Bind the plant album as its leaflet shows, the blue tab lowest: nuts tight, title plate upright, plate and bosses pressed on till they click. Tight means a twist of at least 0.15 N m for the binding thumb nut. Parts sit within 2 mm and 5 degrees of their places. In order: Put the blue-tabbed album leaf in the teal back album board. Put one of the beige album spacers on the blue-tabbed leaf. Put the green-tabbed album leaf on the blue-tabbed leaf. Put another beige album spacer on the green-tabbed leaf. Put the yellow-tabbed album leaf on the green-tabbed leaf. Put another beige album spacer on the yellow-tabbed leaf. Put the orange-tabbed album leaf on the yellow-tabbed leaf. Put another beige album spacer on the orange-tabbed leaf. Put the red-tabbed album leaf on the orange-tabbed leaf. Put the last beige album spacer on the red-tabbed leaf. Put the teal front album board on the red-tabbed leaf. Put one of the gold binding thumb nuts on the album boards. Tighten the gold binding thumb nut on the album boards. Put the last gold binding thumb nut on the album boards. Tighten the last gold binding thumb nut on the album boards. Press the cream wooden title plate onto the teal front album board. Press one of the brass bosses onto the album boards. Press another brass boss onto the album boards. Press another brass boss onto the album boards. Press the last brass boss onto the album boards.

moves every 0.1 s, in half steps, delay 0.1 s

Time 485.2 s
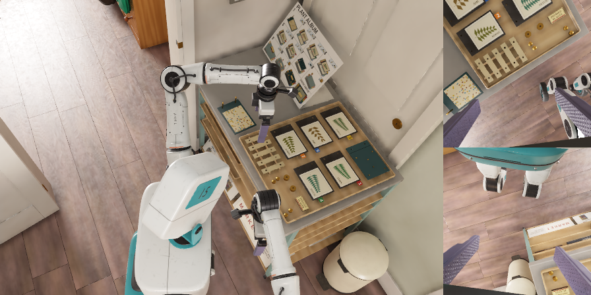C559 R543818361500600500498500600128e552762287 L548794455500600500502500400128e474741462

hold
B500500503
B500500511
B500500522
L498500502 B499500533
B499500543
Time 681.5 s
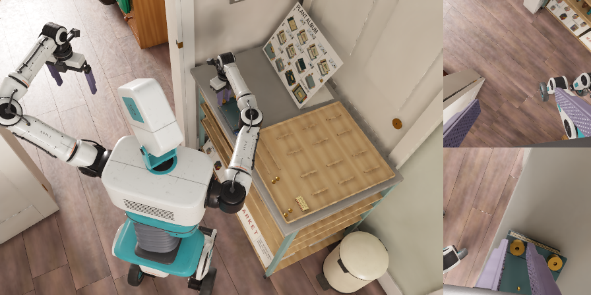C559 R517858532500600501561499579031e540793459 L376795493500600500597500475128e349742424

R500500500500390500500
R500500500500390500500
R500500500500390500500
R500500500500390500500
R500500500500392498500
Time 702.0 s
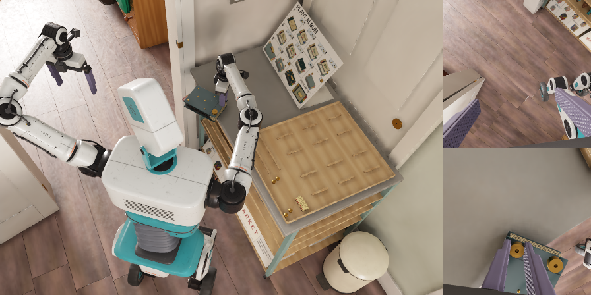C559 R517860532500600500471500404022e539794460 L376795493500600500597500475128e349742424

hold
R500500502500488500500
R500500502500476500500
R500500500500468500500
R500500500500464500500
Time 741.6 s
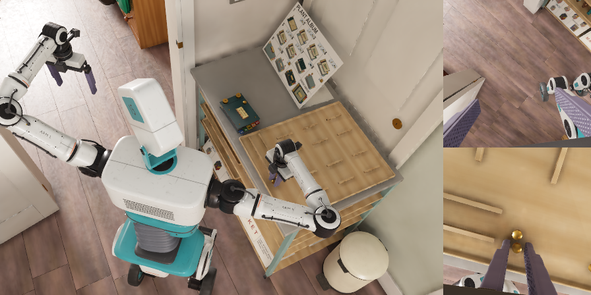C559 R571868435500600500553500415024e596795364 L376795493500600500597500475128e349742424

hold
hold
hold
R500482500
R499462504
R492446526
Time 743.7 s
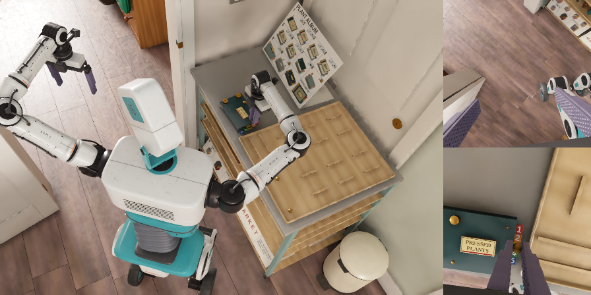C559 R550854506500600499551499414015e577792437 L376795493500600500597500475128e349742424

R497500521
R501500506502502500500
hold
hold
R513500506
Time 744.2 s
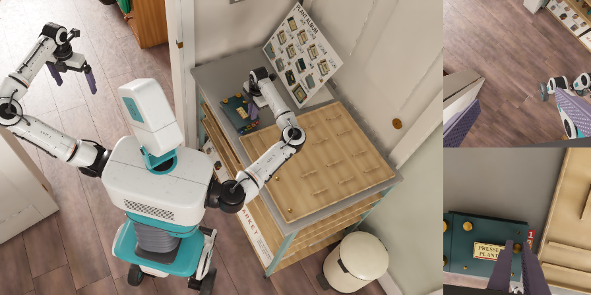C559 R549854509500600500550500413015e576792439 L376795493500600500597500475128e349742424

R524500512
R522504513
R516508510
R511510504
R504512501
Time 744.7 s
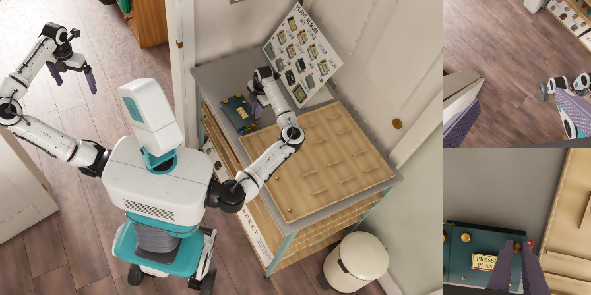C559 R554856512500600500550500413015e575792440 L376795493500600500597500475128e349742424

R500514500
R500514500
hold
hold
hold
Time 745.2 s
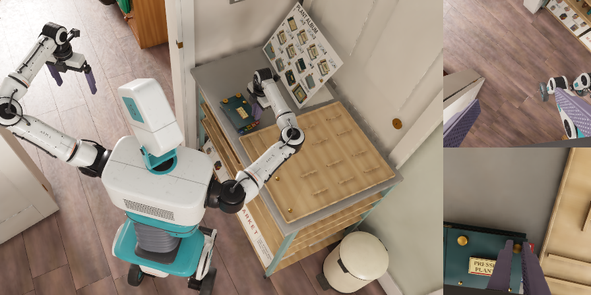C559 R554858512500600500550500413015e575793440 L376795493500600500597500475128e349742424

R500508500
R500514500
R500518500
R502522500
hold
R502520500
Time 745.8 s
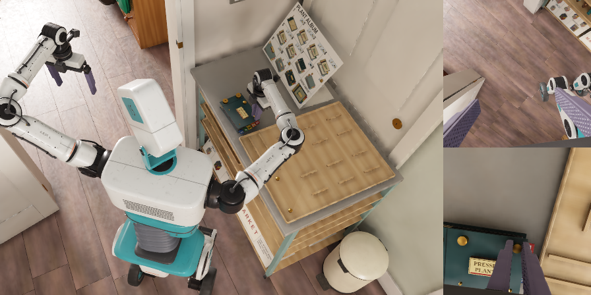C559 R554859512500600501550501413015e575794440 L375795493500600500597500475128e349742424

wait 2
R502506500
R502494500
R502492500
R500492500
hold
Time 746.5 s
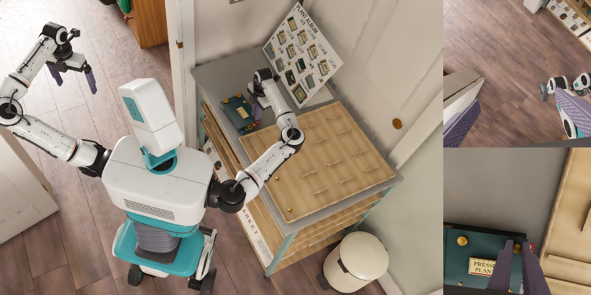C559 R554858512500600500550500413015e575793440 L376795493500600500597500474128e349742424

hold
R498500502
R498502500500500502510
hold
R500500500
hold
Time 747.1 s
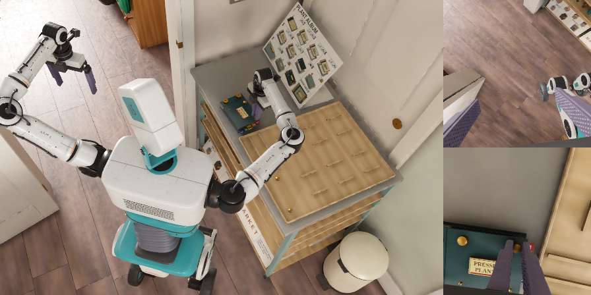C559 R554858512500600500550500413015e575794440 L376795493500600500597500475128e349742424

hold
hold
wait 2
R500482500
R501466494
R511464464502498500500
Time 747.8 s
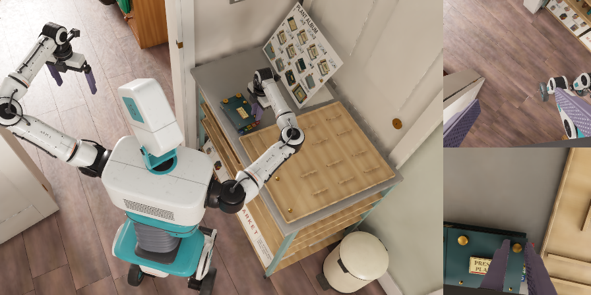C559 R554856512500600500550500413025e575792439 L376795493500600500597500475128e349742424

R522474430
R527488411
R526498405498498500500
R528500403
R527500401
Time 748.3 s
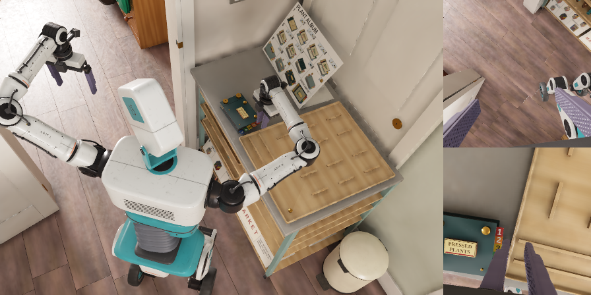C559 R560851491500600501551501414025e590792419 L376795493500600500597500474128e349742424

R527502401
R527502401498498500500
R529502400
R529502400
R527506401496498501500
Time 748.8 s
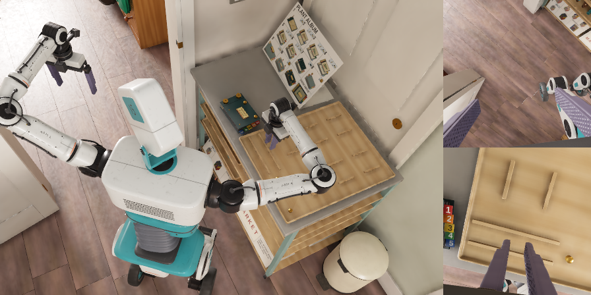C559 R568851464501600502552501415025e598793392 L376795493500600500597500475128e349742424

R526510403
R526516409
R524524419
R516528445498498500500
R506526473
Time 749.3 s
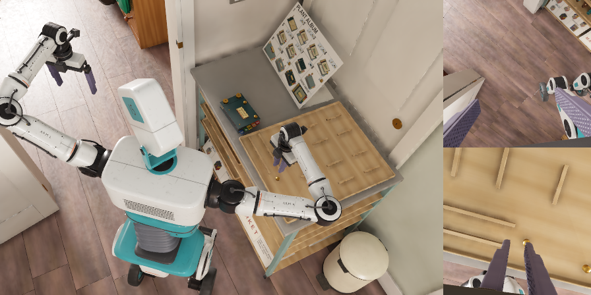C559 R575856440500600501553500415025e597795368 L376795493500600500597500474128e349742424

R502516490
hold
hold
hold
R500514502
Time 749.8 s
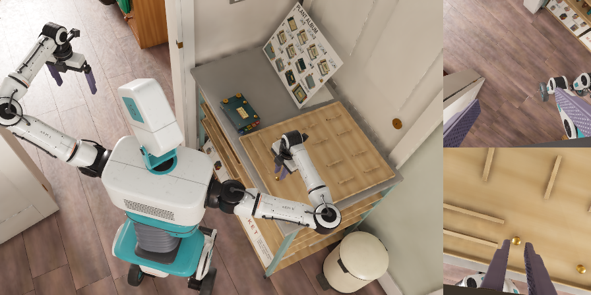C559 R576858438500600500553500415025e597795366 L376795493500600500597500475128e349742424

R500528500
R498534500
R500532500
R500526500
R500518500
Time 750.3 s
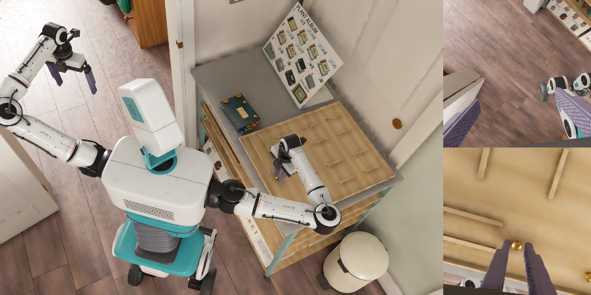C559 R576866438500600500553500415025e597796366 L376795493500600500597500475128e349742424

R500510500
hold
R500502500
R500502500500500502475
R500500500
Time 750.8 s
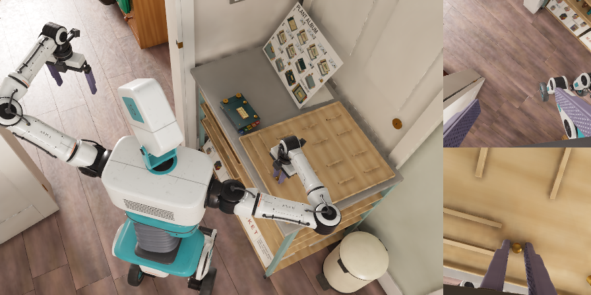C559 R576868438500600500553500415025e597796366 L376795493500600500597500475128e349742424

hold
hold
hold
hold
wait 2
R500482500
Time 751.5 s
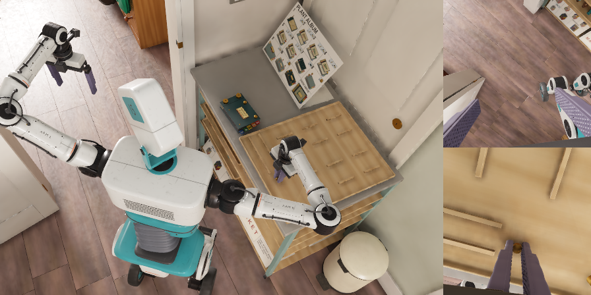C559 R576868438499600500553500415014e597796366 L376795493500600500597500475128e349742424

R496462503
R485446519
R472442541500502500500
R459458561
R447480575e508488602 Le500500502
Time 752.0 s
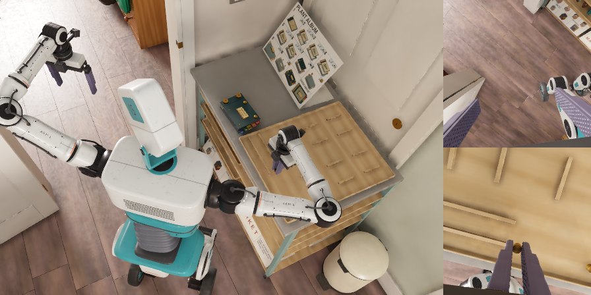C559 R570855446500600500553500415014e598795377 L376795493500600500597500475128e349742424

R442494582
R442498582502502500500
R441502580
R442500582502502500500
R442500582
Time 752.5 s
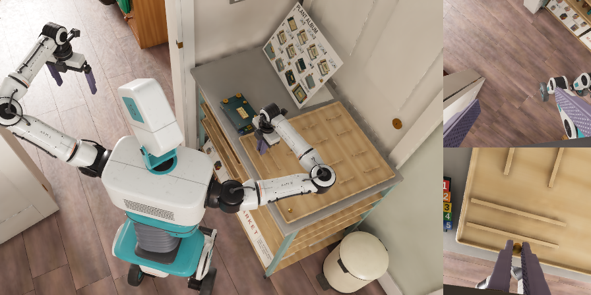C559 R554854469500600500551500414014e595793407 L376795493500600500597500475128e349742424

R442500582
R442500582502502500500
R442500582e452488582
R445500577e449488575
R450498570e451498564
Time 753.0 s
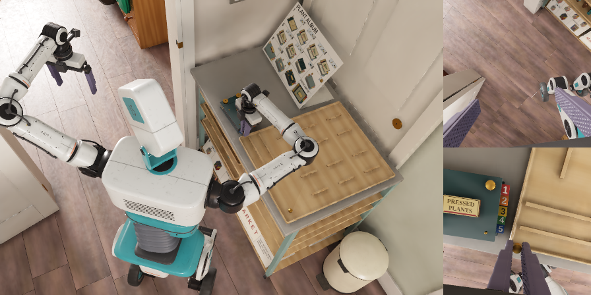C559 R538855491500600499550499414014e582791431 L376795493500600500597500474128e350742424

R464498552
R477500534502502502500
R490502516
hold
hold
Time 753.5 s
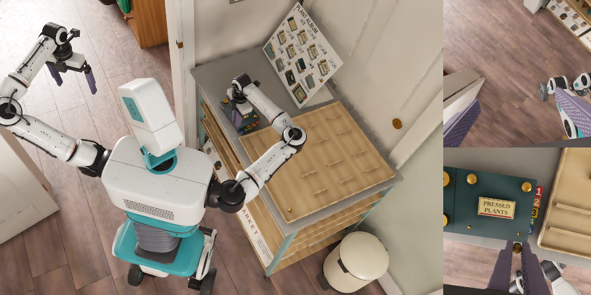C559 R532854499500600500550500413014e576791438 L376795493500600500597500475128e349742424

R511500506
R522500511
R522504511
R517508507
R509510505
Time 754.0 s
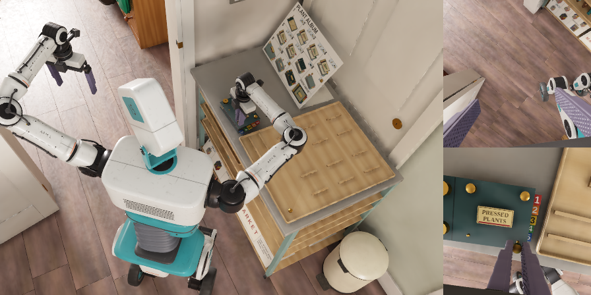C559 R536855501499600500550500413014e577792438 L376795493500600500597500475128e349742424

R502512502
R500514500
R500514500
hold
hold
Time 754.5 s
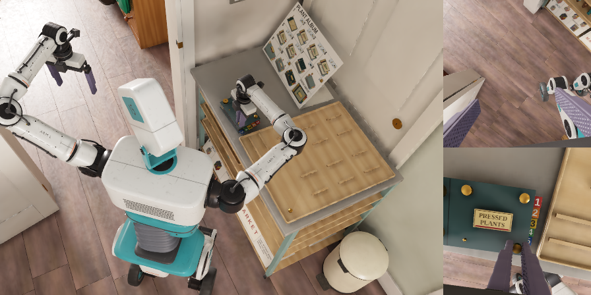C559 R536858502500600500550500413014e577793438 L376795493500600500597500475128e349742424

hold
R500506500
R500514500
R500518500
R500522500
hold
R500520500
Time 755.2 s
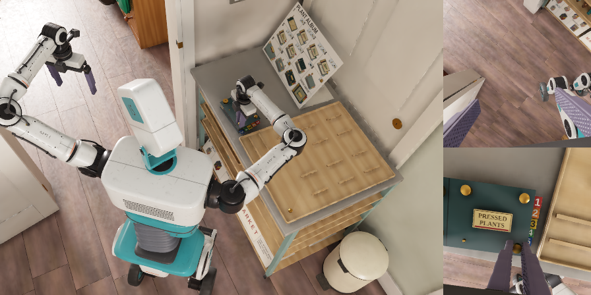C559 R536859501500600501550501413015e577794438 L376795493500600500597500474128e349742424

hold
hold
R500504500
R500492500
R500490500
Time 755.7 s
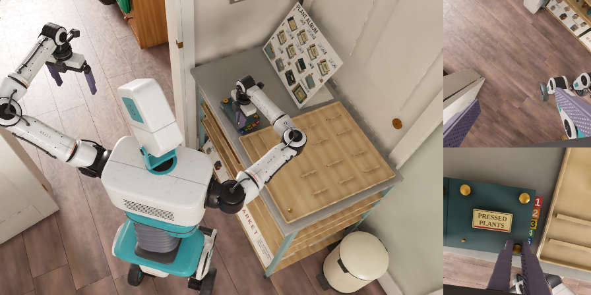C559 R536859501500600500550500413014e577794438 L376795493500600500597500475128e349742424

hold
hold
hold
R500500500
R500502500500500500510
R500502500
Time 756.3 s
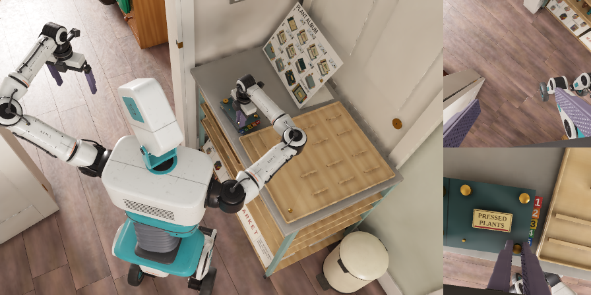C559 R536858501500600500550500413014e577793438 L376795493500600500597500475128e349742424

hold
hold
hold
R500500500
hold
